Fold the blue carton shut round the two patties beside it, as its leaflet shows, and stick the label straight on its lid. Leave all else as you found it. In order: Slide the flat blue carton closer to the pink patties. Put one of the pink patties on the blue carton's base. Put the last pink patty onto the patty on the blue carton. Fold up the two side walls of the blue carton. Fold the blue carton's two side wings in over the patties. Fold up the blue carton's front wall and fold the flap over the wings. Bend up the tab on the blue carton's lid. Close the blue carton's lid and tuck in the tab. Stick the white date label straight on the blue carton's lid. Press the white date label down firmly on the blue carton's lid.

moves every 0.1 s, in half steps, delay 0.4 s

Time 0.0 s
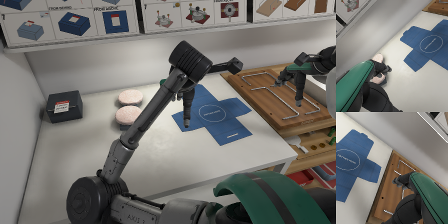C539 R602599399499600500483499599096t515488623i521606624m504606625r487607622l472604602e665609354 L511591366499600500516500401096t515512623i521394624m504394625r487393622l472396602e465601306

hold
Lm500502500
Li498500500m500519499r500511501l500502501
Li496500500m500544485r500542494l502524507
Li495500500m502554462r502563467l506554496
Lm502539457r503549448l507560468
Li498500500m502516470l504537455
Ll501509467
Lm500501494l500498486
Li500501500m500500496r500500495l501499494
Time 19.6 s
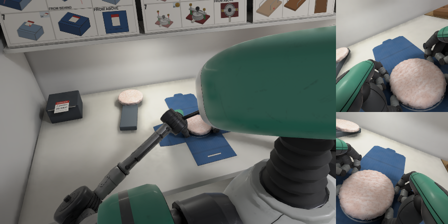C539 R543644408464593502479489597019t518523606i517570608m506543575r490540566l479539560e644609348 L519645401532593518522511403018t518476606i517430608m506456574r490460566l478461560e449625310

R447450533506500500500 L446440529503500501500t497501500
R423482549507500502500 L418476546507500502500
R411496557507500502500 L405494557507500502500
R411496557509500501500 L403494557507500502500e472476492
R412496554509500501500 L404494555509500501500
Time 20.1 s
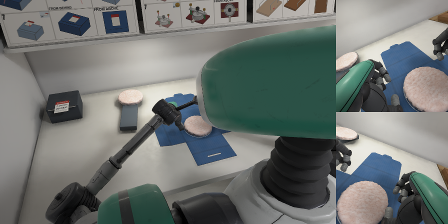C539 R542634411464593504478488597018t518524606i517570607m506543575r490540566l479539560e644606350 L512634403531593518522512403018t519476606i517430608m506456574r490460566l478461560e446621311

R412494554509500501500 L403494553509500501500
R413496556509500501500 L405496552509500501500
R413496556509502501500e413494529 L404496555509500501500
R413498556509502503500e412486525 L404496555509498501500
R413496556509500503500 L406496554509498501500
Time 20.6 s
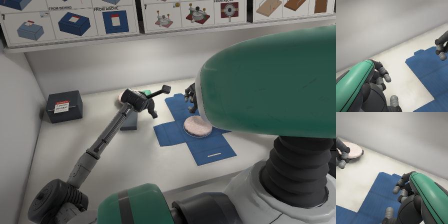C539 R518632426463593509478482596018t517524606i517570607m506543575r490540566l479539560e620615362 L486633418530592524521518404018t517476606i517430607m506456574r490459566l478461560e439615309

R415494556509500503500 L408496554509500501500
R415496556511502503500 L406496554509500503500
R413496558509502503500 L406496554509498503500
R418498555509502501500 L413498550507498502500
R451498532 L447500531
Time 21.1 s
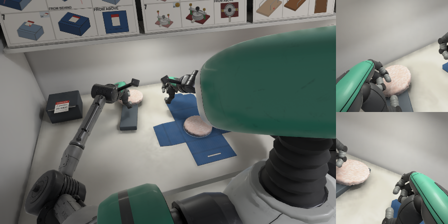C539 R494631442462591515478476594018t517524606i517570607m506543575r490540566l479539560e594613370 L460632434529591530521525405018t517476606i517430607m506456574r490459566l478461560e438610312

R485498511 L485500511503500501500
hold
R504500499503500501500
R502502499
hold
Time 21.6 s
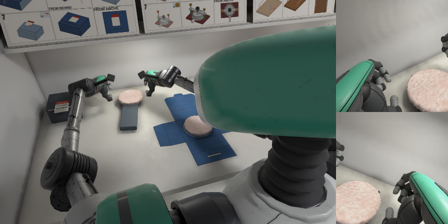C539 R476631454461590520479470593018t517524606i517570607m506543575r490540566l479539560e568603370 L439631446528589535521530407018t517476606i517430607m506456574r490459566l478461560e444602323

R500500500 L502500499
R498506494 L510508493
R498516488 L517518488
R497524490 L514526491
R497528497 L508530498
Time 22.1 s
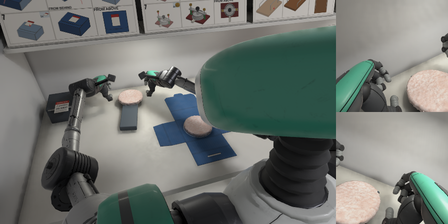C539 R476631454461590521479469593018t517524606i517570607m506543575r490540566l479539560e568604369 L440631446527589536521531407018t517476606i517430607m506456574r490459566l478461560e445602323

R496534499 L504534501
R493536498 L506536500
R488524495 L513522502
R481506493 L518506505
R479498494e483484499 L522498504
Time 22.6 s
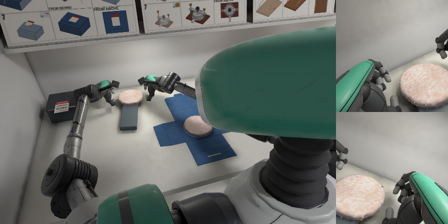C539 R475636452461590521479469593018t517524606i517570607m506543575r490540566l479539560e568606368 L443637444527589536521531407018t517476606i517430607m506456574r490459566l478461560e444606321

R482498495e485482500 L520498502
R489492499e492486502 L513496502
R495488497e501490504 L509490501e494492500
R498472494i500500501 L510472499
R505458490 L517458493
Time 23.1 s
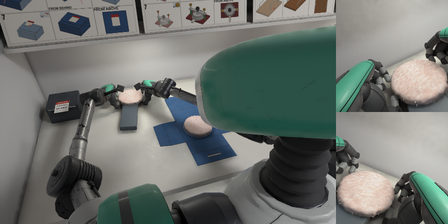C539 R471641451461590521479469593018t517524606i517570607m506543575r490540566l479539560e564606367 L447641445527589536521531407018t517476606i517430607m506456574r490459566l478461560e446608321

R528466477 L538466482
R549482464 L559482469
R562496456 L572494463
R565498455t501500500i500499500 L576498460
R565500455 L577500459
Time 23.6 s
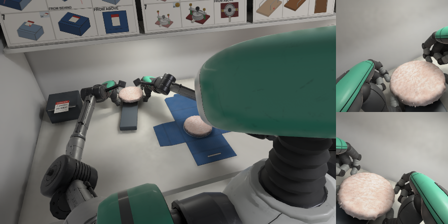C539 R472635450461589522479469593018t516524606i517571608m506543575r490540566l479539560e566603369 L449636444527589536521531407019t517476606i517430608m506456574r490459566l478461560e444607320

R565498455498498501500 L576500460
R565500455 L576500460
R565500455 L577500457
R565500455i500499499 L577500457
R565500455 L577500459t501500501
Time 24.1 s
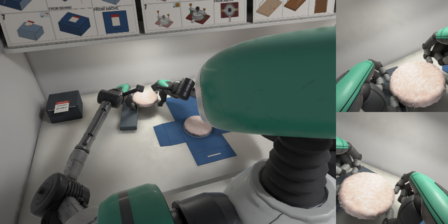C539 R490634440461589522480468593019t517523607i517570608m506543575r490540566l479539560e589613370 L467635434527589536521531407019t516476606i517430608m506456574r490459566l478461560e440613312

R565500455 L577500459
R565500455 L577500459i500500501e511516496
R565500455 L577500459
R565498455 L577500459t502499500
R565500453e574476469 L577502457i500501500
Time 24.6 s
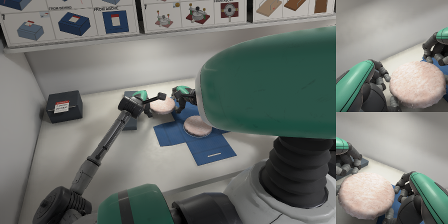C539 R509635429460589522480468593019t517523607i517570607m506543575r490540566l479539560e610617365 L485636422527589536522531407019t516477607i517430608m506456574r490459566l478461560e441619307

R563500453t501501499i500498500e573468467 L577502457
R564500455 L576500460t502499499i500501499
R560500456 L574500460
R549498464t501501500 L563500468
R535498472 L549498474t502499500
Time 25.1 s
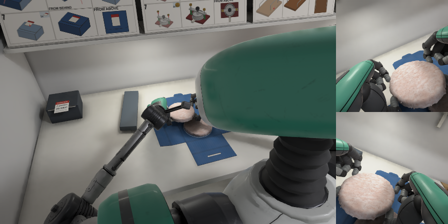C539 R528635417460589522480468593019t517523606i517571607m506543575r490540566l479539560e630614357 L504636411527589536522531407019t516477607i517429608m506456574r490459566l478461560e445625306

R516498483 L529498487
hold
Li500501500
R494498495 Lt500499500
Li500502500
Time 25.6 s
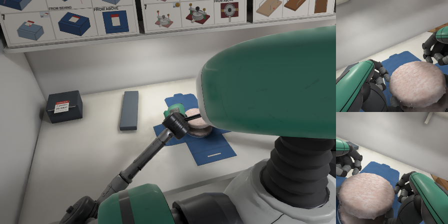C539 R542635409460589522480469593018t517524606i517570608m506543575r490540566l479539560e646605347 L518636403527589537522531408019t517477606i517430608m506456574r490459566l478461560e451629306

Rt499500501
R496506493 L507506496
R498514492 L508516493
R498516492 L509518495501502502500e497500499
R496512495 L506512498t499499500e496498501
R499508498t500500499i500500501 L499506498
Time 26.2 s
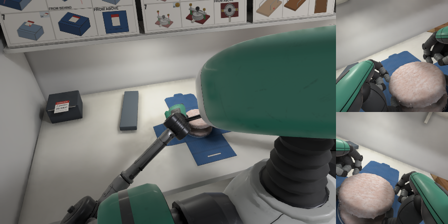C539 R542636409461589521480469593017t517524607i517569607m506543575r490540566l479539560e647604347 L519636403527589536522531408019t518476607i517430608m506456574r490459566l478461560e452630306

R506502500 L492504496
R517496501 L484498496t500499499
R526492504499500498500i500500499 L475492493496500501500i500500499
R541492510495500489500i500501499 L459490488490496507500i500499500
R553490517489498478500 L446490481481494514500t500501500
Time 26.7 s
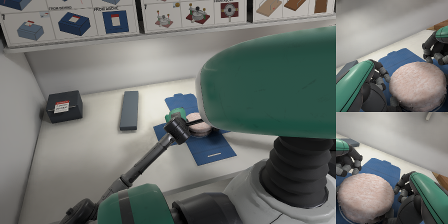C539 R543639408460589521480469593018t517524607i517569608m506543575r490540566l479539560e648605346 L519640402527589536521531407018t517476607i517431608m506456574r490459566l478461560e451630305

R559490522487498473500 L441490478476492516500
R561492521487500473500 L441490478474492517500
R561492521487500473500 L441490478474492518500
R559490522487500473500 L441490478476492518500e479470513
R559490522487500473500 L439490479476490518500e481468512
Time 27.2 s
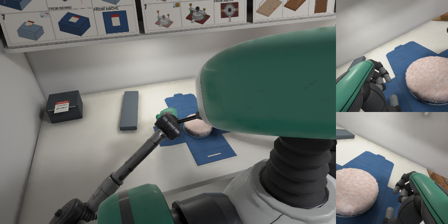C539 R553638411470594516476476594018t517524606i517570607m506543575r490540566l479539560e652597344 L508639398520594528522524405018t517476606i517430608m506456574r490459566l478461560e446628304

R554492519488498474500 L443492480476492518500
R535494510493498483500 L467492487485496511500
R511498503498500494500 L488498495
hold
hold
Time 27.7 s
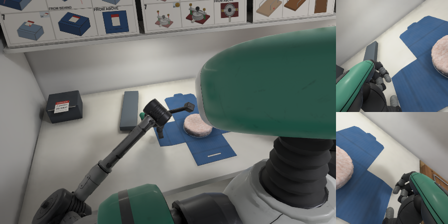C539 R571636416495600505472494596018t517524606i517570607m506543575r490540566l479539560e653592345 L491637392502600507528506404018t517476606i517430608m506456574r490459566l478461560e441620306

hold
R500500500
L500498500
R498500501 L497498499
R494500500 L496500499 B500498499
R492498500 L491500499 B499497499
R490498501 L491500499500498500500 B499496499
R487498500 L489498497 B499496498
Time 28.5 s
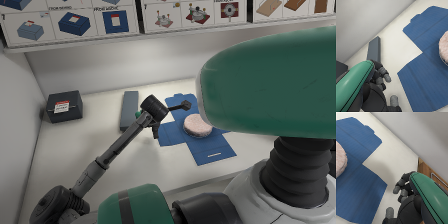C539 R574636417499600503471497596018t517524606i517570607m506543575r490540566l479539560e653591345 L488636390499600503528503404018t517476606i517430608m506456574r490459566l478461560e440618307

R485500500500498500500 L484498496 B498495497
R481500500 L482500497 B498494497
R479498498 L482498495500498500500 B498493497
R479500500 L480498496 B498492497
R475502501500498500500 L475500495 B498491496
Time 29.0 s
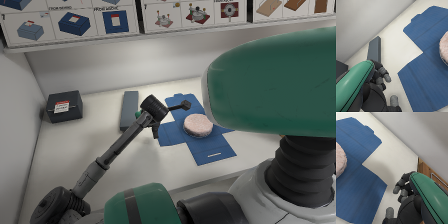C539 R573636417500600503472497596018t517524606i517570607m506543575r490540566l479539560e653593346 L488636390499600503529503404018t517476606i517430608m506456574r490459566l478461560e441618306

R473500500 L474500496500498500500 B498490496
R470500499500498500500 L474500496 B497490496
R468498499e479510519 L471498494500498500500 B497489496
R466498500500498500500 L469498493 B497488495
R465498501 L467498494500498500500 B496488495
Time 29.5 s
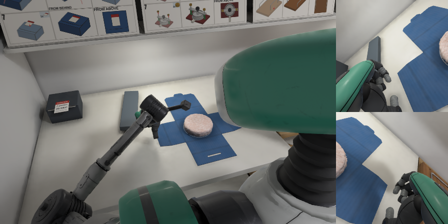C539 R574636417499600502471498596018t517524606i517570607m506543575r490540566l479539560e654597349 L488636390499600503528503404018t517476606i517430608m506456574r490459566l478461560e442618304

R465502501500498500500 L465500494500498500500 B496487494
R462498499 L462498491 B496486494
R460500500500496500500 L462500493500498500500 B496486494
R458500500 L462500493500496500500 B496486494
R456498499 L458498492 B496485494
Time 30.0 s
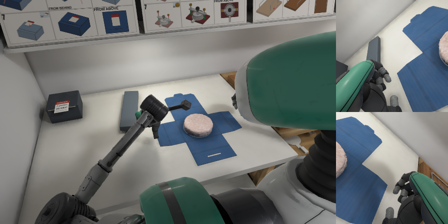C539 R573636417499600502472498596018t517524606i517570607m506543575r490540566l479539560e656601353 L488636390499600502529502404018t517476606i517430608m506456574r490459566l478461560e445616301

R456498499502498499500 L458500492500498500500 B496485494
R456500499502496499500 L458498492500496500500 B496484493
R456500499 L457498490e480482475 B496484493
R454500500501498502500 L458500492500498500500 B495484493
R454500500500496500500 L456500493500498500500 B495484493
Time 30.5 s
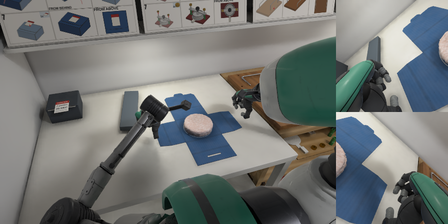C539 R574636417500600502472498596018t517524606i517570607m506543575r490540566l479539560e657606356 L488636390500600503528503404018t517476606i517430608m506456574r490459566l478461560e450614298

R452496500 L455498491500496500500 B496483493
R452498500500498500500e462500520 L455498491 B496483493
R454502500500498500500 L454500493500498500500 B495484493
R454498500501498502500 L453498491500498500500 B495484493
R451498498501496502500 L455498489500496500500 B495483493
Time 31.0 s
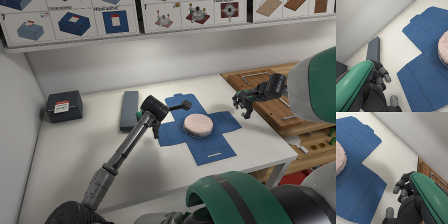C539 R574636417500600503471497596018t517524606i517570607m506543575r490540566l479539560e658609359 L489636390500600502528502404018t517476606i517430608m506456574r490459566l478461560e454610294

R452498500 L455500491 B496483493
R454500502500498500500 L458498492501498502500 B496484493
R454500502500498500500 L456498493501498502500 B496484493
R454500500500496500500 L455500491500496500500 B495484493
R456498499 L458498492 B495485494
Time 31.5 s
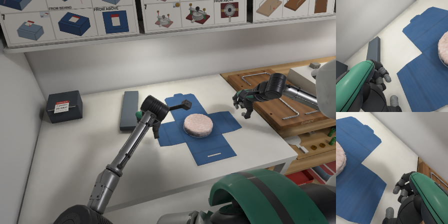C539 R574636417499600502471497596018t517524606i517570607m506543575r490540566l479539560e659610362 L489636390500600502529502404018t517476606i517430608m506456574r490459566l478461560e461606290

R458498498502498499500 L460498492500498500500 B496485494
R458498498502498499500 L460500492500498500500 B496485494
R461500502 L461500495500496500500 B496486494
R463500501501498502500 L464498492 B496486494
R462498499501496502500e471492507 L464498492502498499500 B497486494
